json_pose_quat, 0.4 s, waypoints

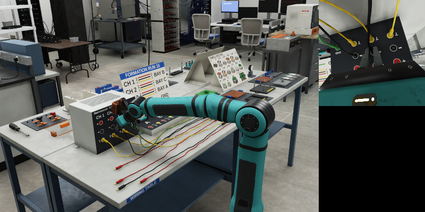R 735 -27 127, 74 -10 -67, 14 99 0, 10. Camera -305 1071 795, 54 -77 -35, -83 -56 -5
{"arm": {"position": [0.735, -0.027, 0.127], "rotation": [0.406, 0.065, 0.911, -0.028], "gripper": 0.010}}

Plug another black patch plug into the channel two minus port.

{"arm": {"position": [0.747, -0.028, 0.126], "rotation": [0.405, 0.061, 0.912, -0.028], "gripper": 0.000}}
